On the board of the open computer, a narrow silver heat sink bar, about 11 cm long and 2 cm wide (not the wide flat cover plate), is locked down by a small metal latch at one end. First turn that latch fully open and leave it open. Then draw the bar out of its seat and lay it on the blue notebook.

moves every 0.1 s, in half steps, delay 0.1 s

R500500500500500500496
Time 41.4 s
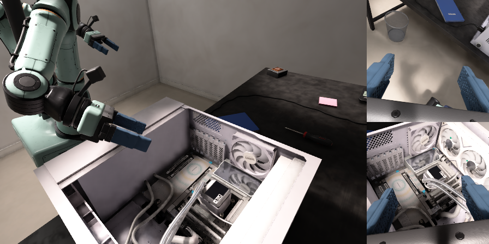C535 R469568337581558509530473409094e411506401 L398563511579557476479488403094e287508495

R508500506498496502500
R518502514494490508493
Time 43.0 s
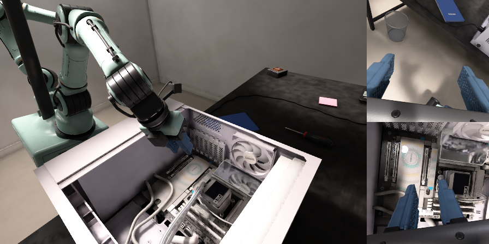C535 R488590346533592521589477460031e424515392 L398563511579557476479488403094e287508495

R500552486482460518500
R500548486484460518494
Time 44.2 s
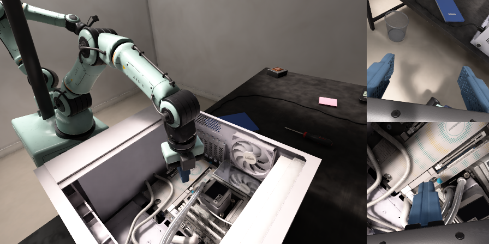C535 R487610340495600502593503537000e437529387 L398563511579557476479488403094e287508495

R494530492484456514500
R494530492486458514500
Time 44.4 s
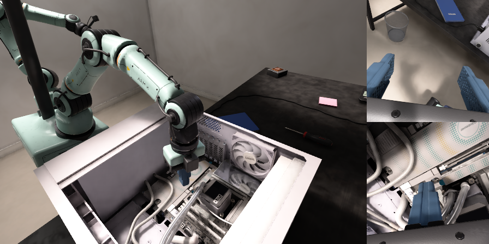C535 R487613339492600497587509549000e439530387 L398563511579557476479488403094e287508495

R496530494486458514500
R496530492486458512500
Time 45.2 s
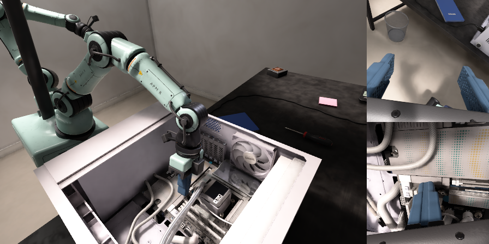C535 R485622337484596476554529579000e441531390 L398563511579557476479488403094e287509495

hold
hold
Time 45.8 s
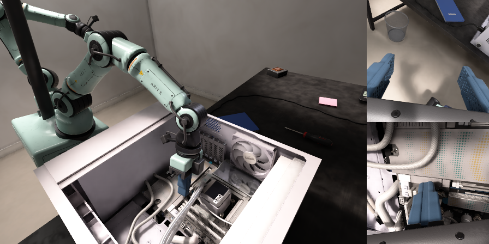C535 R485622337484595474551531580000e441531391 L398563511579557476479488403094e287509495

R496510508500500502500
R498512506
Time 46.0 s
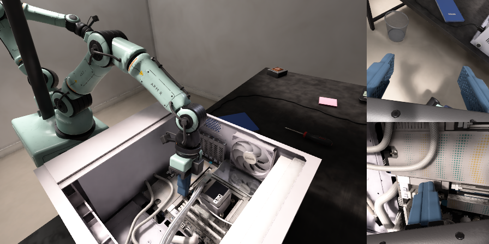C535 R485623337484595474551531580000e441531391 L398563511579557476479488403094e287509495

R498514504
R500514500
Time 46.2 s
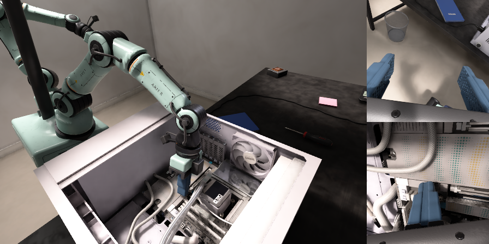C535 R485624338483595474551531580000e442531391 L398563511579557476479488403094e287509495

R502512498
R504508496
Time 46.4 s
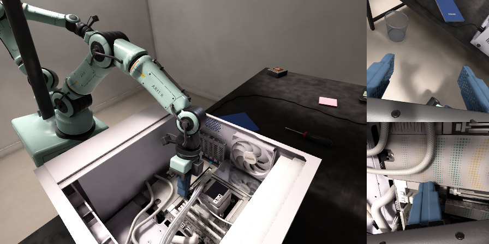C535 R485625338483595474551531580000e442532391 L398563511579557476479488403094e287509495

R506504494
R508502492
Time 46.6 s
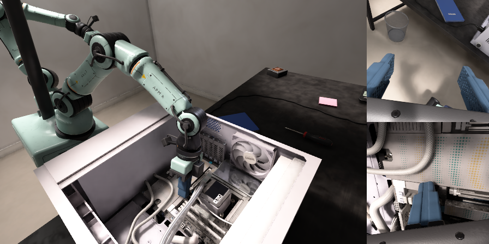C535 R485626338483595474551531580000e443532391 L398563511579557476479488403094e287509495

R510500492
R510500492
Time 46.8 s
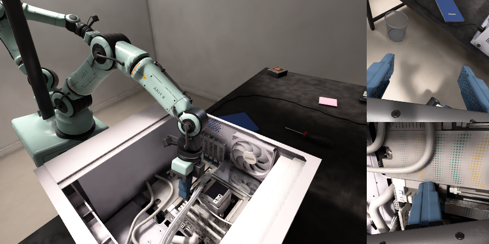C535 R486626337483595474551531580000e443533390 L398563511579557476479488403094e287509495

R514500492
R514500494
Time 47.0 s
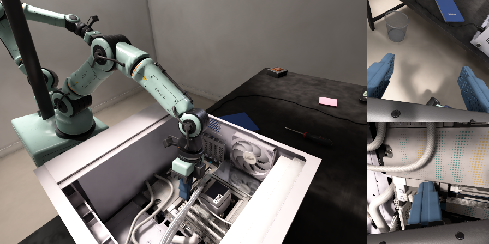C535 R487626336482595474551531580000e444534390 L398563511579557476479488403094e287509495

R510500496
R508500498
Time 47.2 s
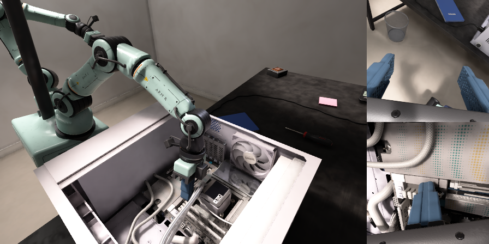C535 R487626336482595474551531580000e444535389 L398563511579557476479488403094e287509495

R506500498
hold
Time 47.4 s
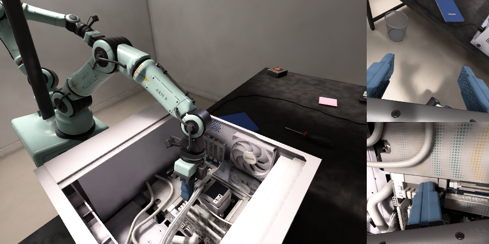C535 R487626336482595474551531580000e444535389 L398563511579557476479488403094e287509495

hold
R498500502
R494496504500498498500
R492484506500490500500
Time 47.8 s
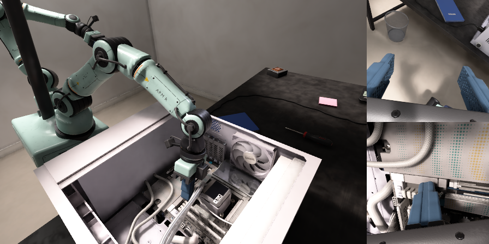C535 R487626336482595474551531580000e444535389 L398563511579557476479488403094e287509495

R494472508500482504510
R498466510500470510507
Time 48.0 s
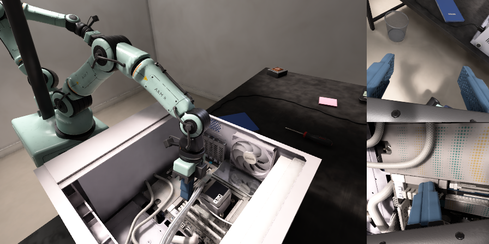C535 R487626336483595474550531581000e443534390 L399563511579557476479488403094e287509495

R504468512502464514500
R508474516502458516500
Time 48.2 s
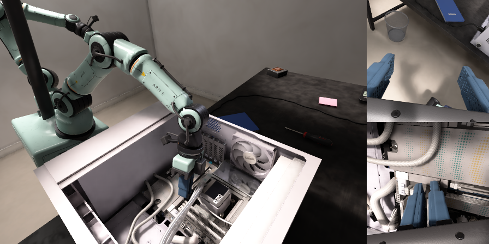C535 R486622337483595473543532585010e442532391 L398563511579557476479488403094e287509495

R510482518504456516509
R512488520504456516500
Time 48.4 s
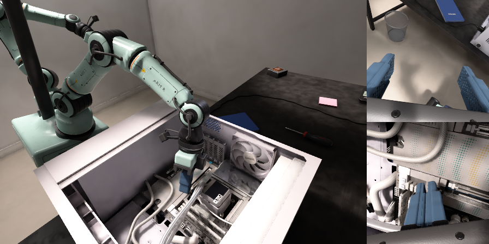C535 R487620338482594471531533589004e442531392 L398563511579557476479488403094e287509495

R514492520502456516503
R518496520500456516500
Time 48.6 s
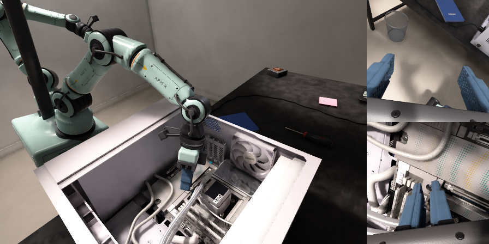C535 R488619340482594470516533593013e441530392 L398563511579557476479488403094e287509495

R520498520498454514500
R520500518498454512500
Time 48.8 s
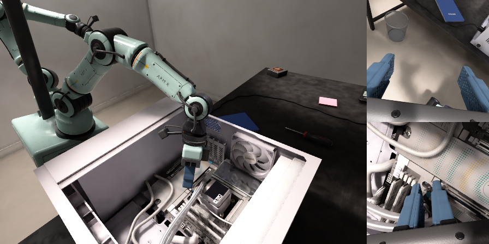C535 R490618342481593467499533594016e442530394 L398563511579557476479488403094e287509495

R520502518498454510504
R520504518498454510500
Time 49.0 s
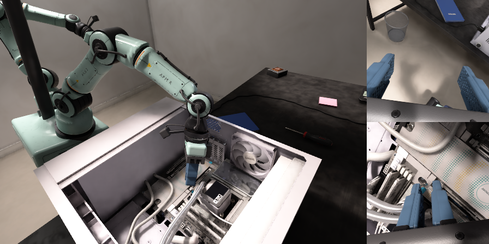C535 R491618343483592465488534593016e442530394 L398563511579557476479488403094e287509495

R520504518496454510500
R522506518494454510500
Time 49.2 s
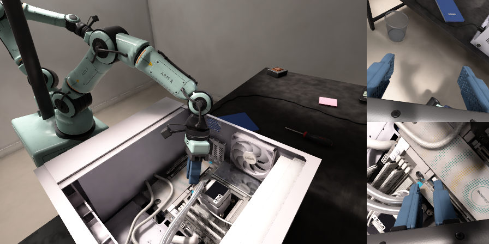C535 R493618345485591462474534591020e442530395 L398563511579557476479488403094e287509495

R524506516494456508500
R520506514496462506500
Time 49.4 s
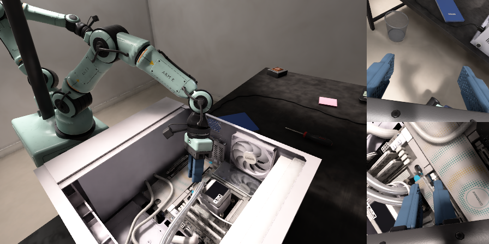C535 R495619347488590458457534584020e442529397 L398563511579557476479488403094e287509495

R516504510496468504503
R510504508
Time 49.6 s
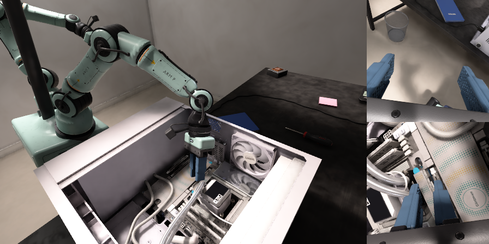C535 R497619348491589456450534579020e442529397 L398563511579557476479488403094e287509495

hold
R502500500500498500500
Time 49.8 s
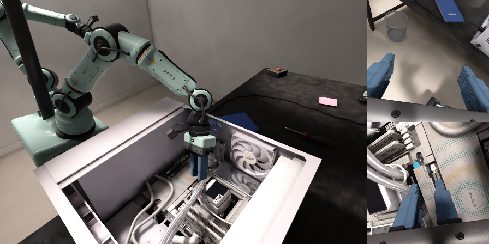C535 R498620348494589454443534575023e442528397 L398563511579557476479488403094e287509495

hold
hold
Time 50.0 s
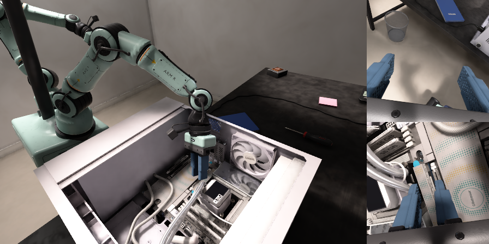C535 R498620349494589454443535574023e442528398 L398563511579557476479488403094e287509495

hold
hold
R500502500
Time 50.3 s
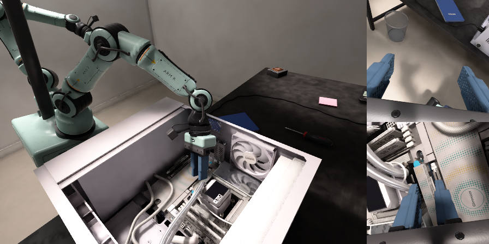C535 R498620348494589454443534574023e442528397 L398563511579557476479488403094e287509495

R504506498500498500500
R506510498500496500500
R508512496500494500500
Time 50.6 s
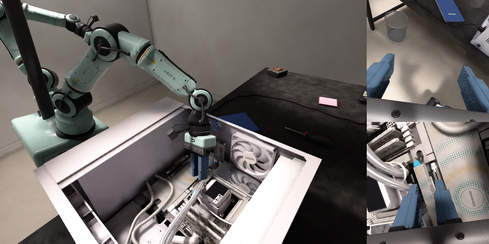C535 R498620348494589454442534574023e442529397 L398563511579557476479488403094e287509495

R506514496500492500500
R506514496500490500500
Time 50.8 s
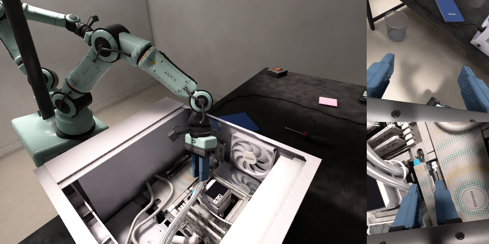C535 R499621348495589454441534573023e442529397 L398563511579557476479488403094e287509495

R504514496500488500500
R502512496500484500500
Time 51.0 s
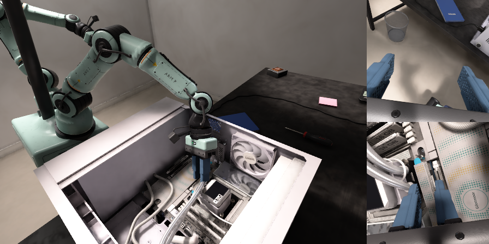C535 R500622348496589454439535571023e443530397 L398563511579557476479488403094e287509495

R502510498500484500500
R502506498500484500500
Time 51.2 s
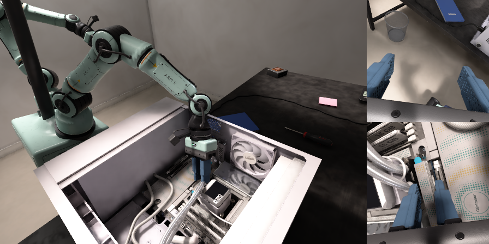C535 R500624347498589454436534569023e443530397 L398563511579557476479488403094e287509495

R502506498500488500500
R500504498500492500500
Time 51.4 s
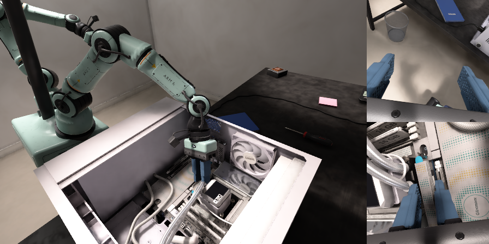C535 R500624347500589454433534566023e442529397 L398563511579557476479488403094e287509495

hold
hold
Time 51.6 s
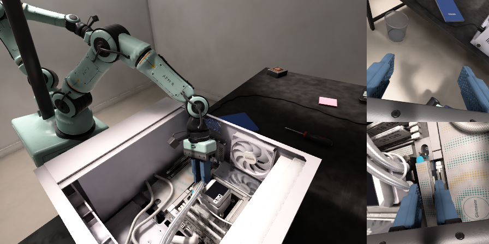C535 R500624347502589454431535564023e442529397 L398563511579557476479488403094e287509495

R500504500502500500477
hold
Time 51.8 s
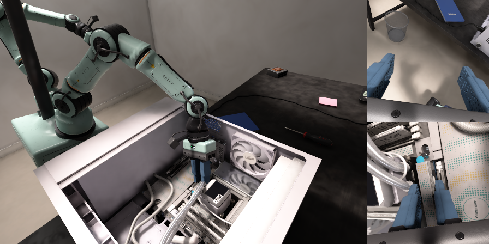C535 R500624347502589454431535563023e442529397 L398563511579557476479488403094e287509495

hold
hold
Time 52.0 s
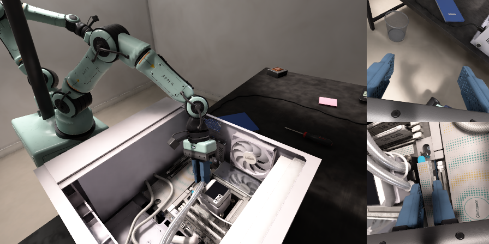C535 R500624347503589454431535563018e442529396 L398563511579557476479488403094e287509495

hold
R498502502
R498498502
R498492502
R498488502
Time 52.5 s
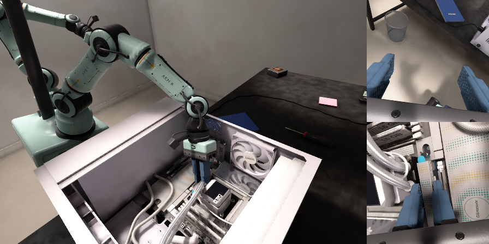C535 R500624347503589454431535563018e442529396 L398563511579557476479488403094e287509495

R498484502
R498482502
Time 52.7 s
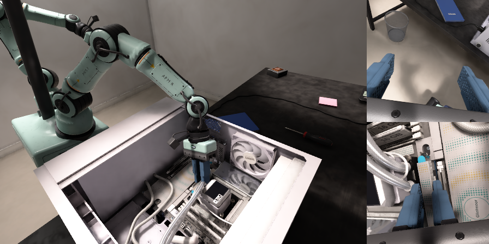C535 R500624347502589455431534563018e441529396 L399563511579557476479488403094e287509495

R498486500
R498486500
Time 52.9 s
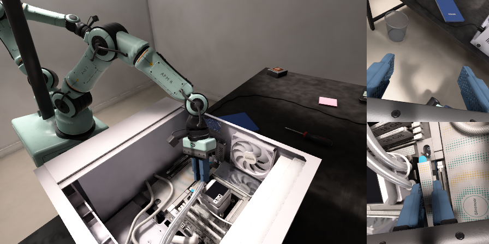C535 R500622347502589454431534563017e441528397 L398563511579557476479488403094e287509495

R498490502
R500492502
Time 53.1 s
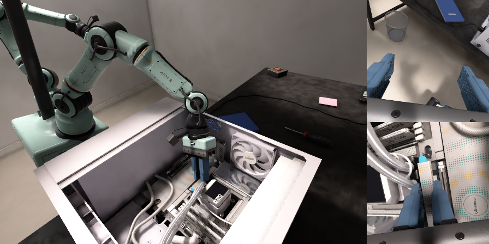C535 R500621347502589455431534563017e440527397 L398563511579557476479488403094e287509495

hold
hold
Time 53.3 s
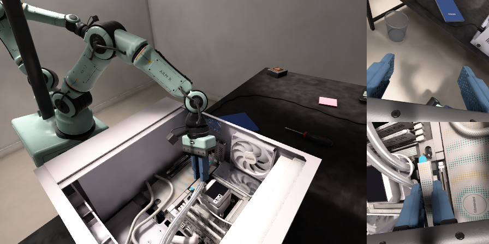C535 R500620347502589454431534563017e440527397 L398563511579557476479488403094e287509495

hold
R494482502
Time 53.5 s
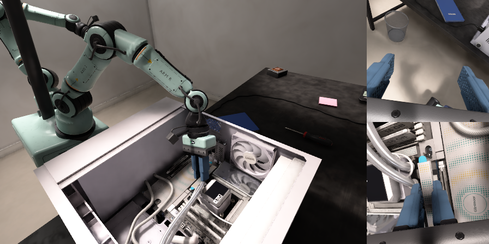C535 R500620347502589455431534563017e440527397 L398563511579557476479488403094e287509495

R490464504500498500500
R484438506500492502500
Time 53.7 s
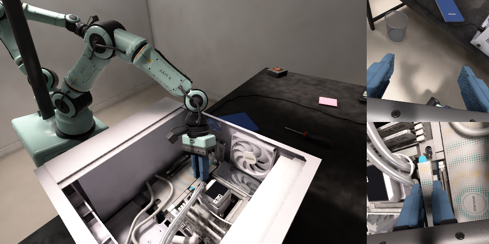C535 R499619347502589454431534563017e440526397 L399563511579557476479488403094e287509495

R482418506500488504500
R484396506502482504500
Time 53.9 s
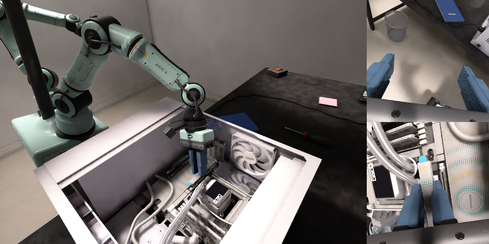C535 R498613348503589455429534562017e437524398 L398563511579557476479488403094e287509495

R486382508502476504500
R488374508504470506500
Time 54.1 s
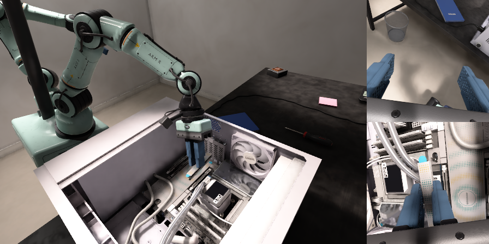C535 R496601349505589455424532556017e430517400 L398563511579557476479488403094e287509495

R492374512504466506500
R500380520504464508500
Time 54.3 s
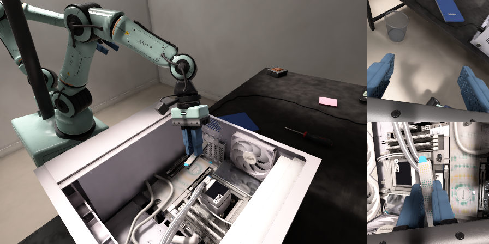C535 R495593349507590457420531551017e427515400 L398563511579557476479488403094e287509495

R510390534502460508500
R521406548502458508500
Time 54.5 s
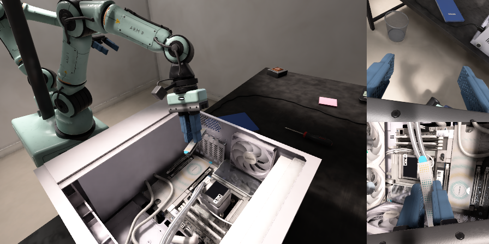C535 R496583351510591459414528542017e423512402 L398563511579557476479488403094e287509495

R531424562502456508500
R539444574502456508500
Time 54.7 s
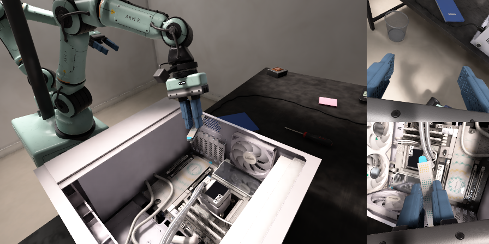C535 R497574355513591460408526531017e420510403 L398563511579557476479488403094e287509495

R545460582502456506500
R551474591500456506500
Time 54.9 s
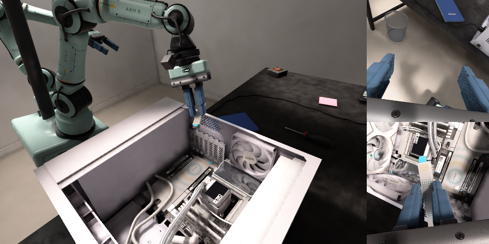C535 R501570362516592463405524518017e420510404 L398563511579557476479488403094e287509495

R555486597500456506500
R557498601500454508500
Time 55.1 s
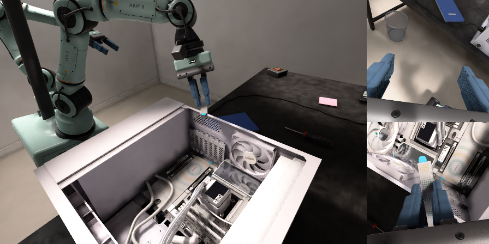C535 R505567370519592465403522505017e420510405 L398563511579557476479488403094e287509495

R559506601500454506500
R559516603500456506500
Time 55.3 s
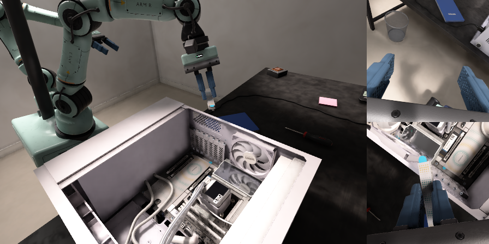C535 R510567379521592468402520492017e423511405 L398563511579557476479488403094e287509495

R559526603500456504500
R557538601500456504500
